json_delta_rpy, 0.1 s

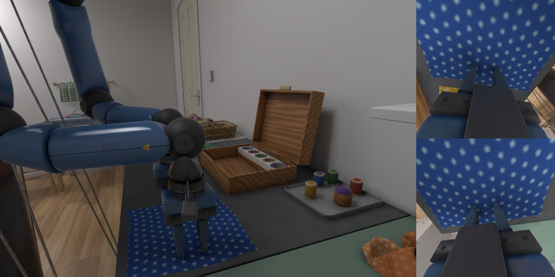R 407 -240 13, 0 0 -100, 99 17 0, 36. L 378 -72 13, 0 1 -100, -99 -17 0, 39. Base. Camera 398 -643 332, 12 96 -24, 99 -14 -4

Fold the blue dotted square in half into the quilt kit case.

{"left": {"grip": 0.38}}
